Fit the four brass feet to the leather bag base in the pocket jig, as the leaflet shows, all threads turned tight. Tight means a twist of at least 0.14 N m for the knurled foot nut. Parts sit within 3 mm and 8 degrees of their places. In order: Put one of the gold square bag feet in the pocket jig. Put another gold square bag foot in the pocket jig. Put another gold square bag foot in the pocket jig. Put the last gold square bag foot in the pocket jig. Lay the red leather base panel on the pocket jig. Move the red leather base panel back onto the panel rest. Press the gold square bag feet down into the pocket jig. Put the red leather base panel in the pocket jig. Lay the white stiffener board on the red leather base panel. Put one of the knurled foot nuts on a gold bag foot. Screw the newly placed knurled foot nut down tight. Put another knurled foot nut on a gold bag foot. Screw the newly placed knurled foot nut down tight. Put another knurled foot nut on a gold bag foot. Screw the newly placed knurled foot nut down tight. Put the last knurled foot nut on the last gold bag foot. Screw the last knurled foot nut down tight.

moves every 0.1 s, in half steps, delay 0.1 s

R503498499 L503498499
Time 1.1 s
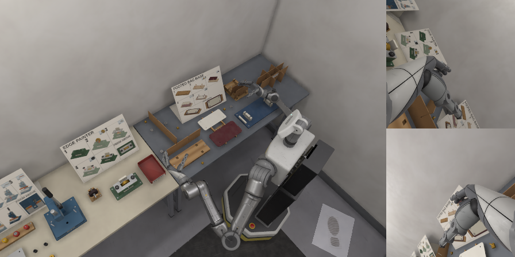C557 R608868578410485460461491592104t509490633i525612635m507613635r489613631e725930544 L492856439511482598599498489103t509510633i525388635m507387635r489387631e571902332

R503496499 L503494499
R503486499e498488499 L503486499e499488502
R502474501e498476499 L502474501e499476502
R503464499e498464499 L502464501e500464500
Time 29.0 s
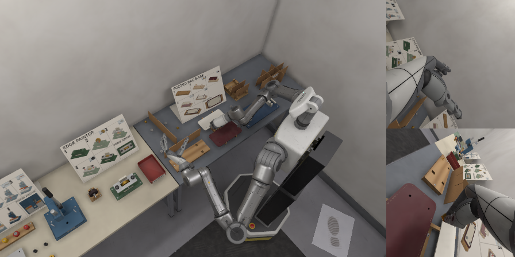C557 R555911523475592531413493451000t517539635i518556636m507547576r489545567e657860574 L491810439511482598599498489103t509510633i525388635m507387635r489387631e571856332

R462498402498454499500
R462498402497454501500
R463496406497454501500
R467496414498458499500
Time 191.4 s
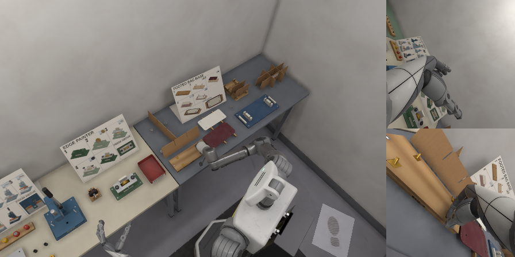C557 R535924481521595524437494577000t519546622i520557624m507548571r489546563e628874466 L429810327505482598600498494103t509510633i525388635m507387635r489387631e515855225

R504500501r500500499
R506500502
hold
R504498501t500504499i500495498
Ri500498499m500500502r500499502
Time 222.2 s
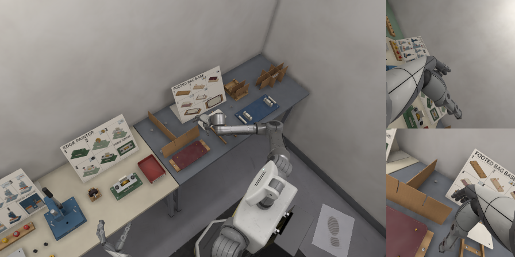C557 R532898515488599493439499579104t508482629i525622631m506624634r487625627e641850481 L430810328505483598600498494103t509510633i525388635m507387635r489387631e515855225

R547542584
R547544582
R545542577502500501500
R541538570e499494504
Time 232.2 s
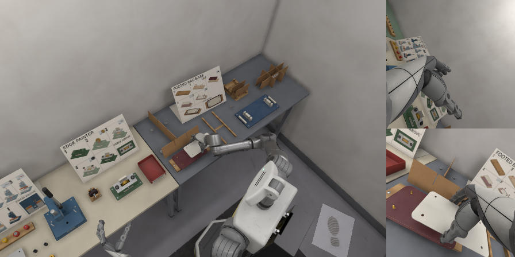C557 R523911482491599494438499578092t510496634i525604636m506604635r488603631e633869470 L429810328505483598600498495103t509510633i525388635m507387635r489387631e515856226

R450504455e441522481
R461512465e455520482
R473516474e467516484
R488520487e483510488
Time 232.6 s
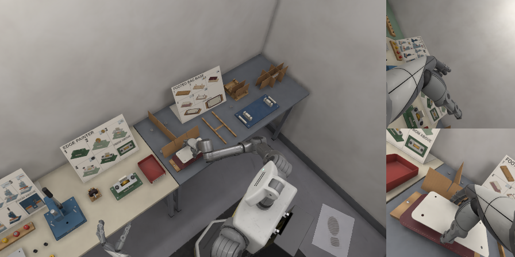C557 R512912474491599495437498578092t510496634i525604636m506604635r488603631e620874467 L429810327505482598600498494103t509510633i525388635m507387635r489387631e515856225

R498518495e494508492
R504512501e499504496
Re501502498
hold
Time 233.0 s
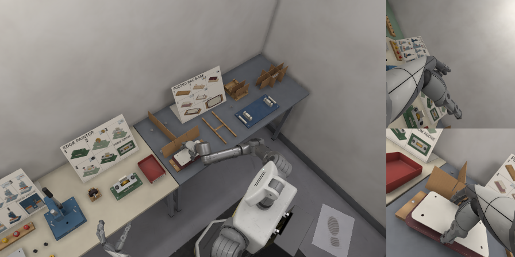C557 R509916471491599495437498578092t510496634i525604636m506604635r488603631e618876465 L429810327505482598600498494103t509510633i525388635m507387635r489387631e515856225

hold
hold
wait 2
R502504501500502500500
R502510501
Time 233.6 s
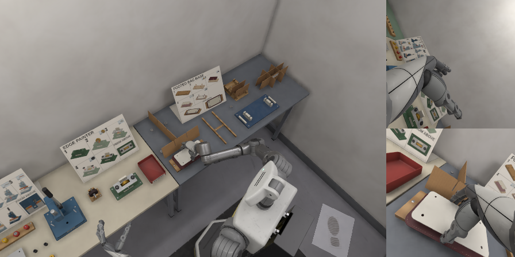C557 R509916471490599495437498578092t510496634i525604636m506604635r488603631e618876465 L429810327505482598600498494103t509510633i525388635m507387635r489387631e515856225

R502512501
R502510501
hold
R503500499
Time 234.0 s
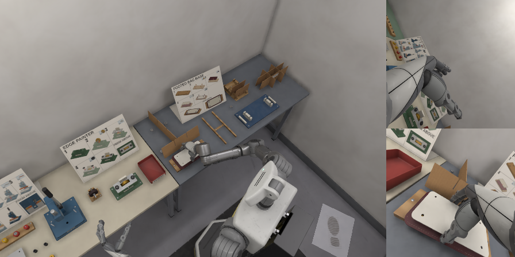C557 R509919471491599495438498578092t510496634i525604636m506604635r488603631e618877464 L429810327505482598600498494103t509510633i525388635m507387635r489387631e515856225

hold
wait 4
R502502501499500502500
R502504501
R502506501
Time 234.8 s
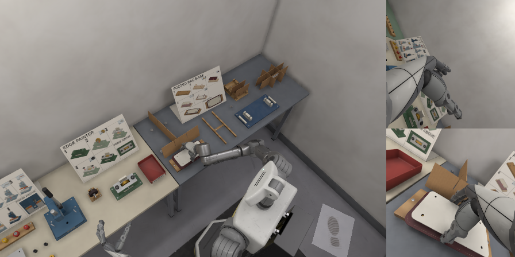C557 R509919471490599494438498578092t510496634i525604636m506604635r488603631e618877463 L429810327505482598600498494103t509510633i525388635m507387635r489387631e515856225

R504506501
R504506501
R502506501
hold
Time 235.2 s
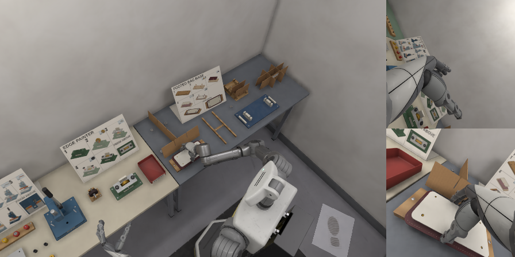C557 R509921471490599494438498578092t510496634i525604636m506604635r488603631e619878463 L429810327505482598600498494103t509510633i525388635m507387635r489387631e515856225

hold
Rm500496500r502495500
Rr502494500
Rr503493500
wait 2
Rt501508501i500497500m500498500r500497500
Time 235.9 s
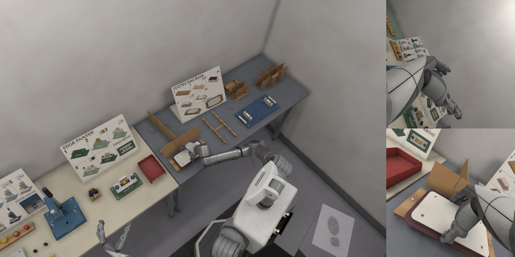C557 R509921471490599495438498578092t510496634i525604636m506604635r490603631e619878463 L429810327505482598600498494103t509510633i525388635m507387635r489387631e515856225

Rt500501500i499500500m499500500r499500500
Rt500499500i500501500m500501500r499501500
Rr500501500
Rt500500501i500501500m500502500r500501500
Rt500499500i500501500r500501500
Rt499496499i500505500m500506500r500505500
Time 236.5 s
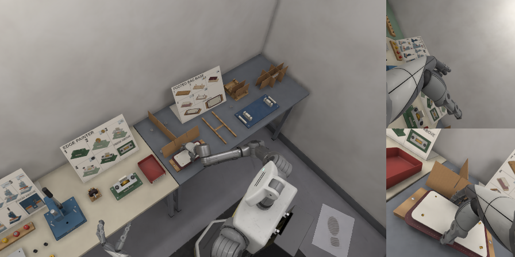C557 R509921471490599495438498578095t509494634i525605636m506605635r489605631e618878463 L429810327505482598600498494103t509510633i525388635m507387635r489387631e515856225

Rt499495499m500509501r500507500
Rm500508500
Rt500500501i500501500m500503500
Rm500499500
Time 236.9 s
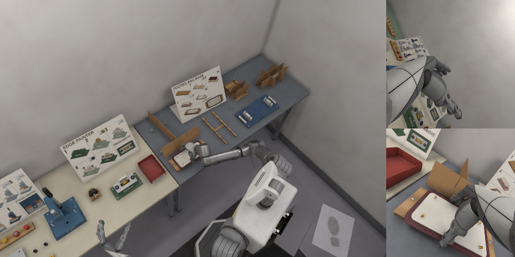C557 R509921471490599494438498578104t509489633i525611635m506613635r489611631e618878463 L429810327505482598600498494103t509510633i525388635m507387635r489387631e515856225

hold
Rm500498500
hold
Rm500499500
R504488501
R504468501
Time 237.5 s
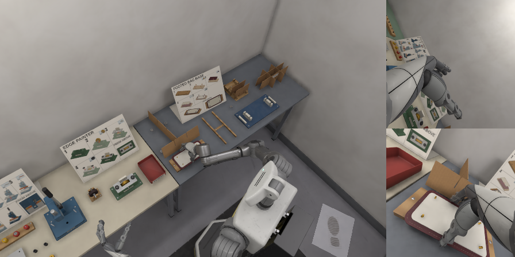C557 R509921471490599494438498578104t509490633i525610636m506612635r489612631e618878463 L429810327505482598600498494103t509510633i525388635m507387635r489387631e515856225

R502442501e493480521
R503416499e486470529
R502398501e481466531
R502390501e474464531
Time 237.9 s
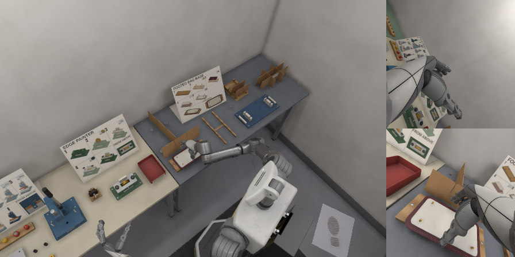C557 R509913471490599494438498578104t509491633i525610636m506612635r489612631e618874466 L429810327505482598600498494103t509510633i525388635m507387635r489387631e515856225

R500410500e476468526
R503454499
hold
hold
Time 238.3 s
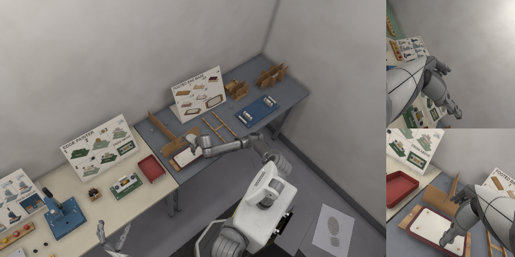C557 R509893471490599495438498578104t509491633i525610636m506612635r489612631e614869471 L429810327505482598600498494103t509510633i525388635m507387635r489387631e515855225

hold
R502498501 B503497504
B510488516
B520476531
B529466545
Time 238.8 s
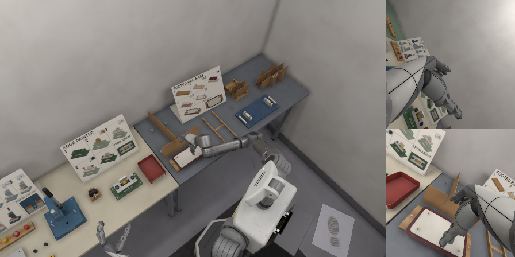C557 R506893471490599495436498577104t509491633i525610636m506612635r489612631e611868474 L430810326503482598600498496103t509510633i525388635m507387635r489387631e517856227

B534461552
B536460554
B533463550
B526470541
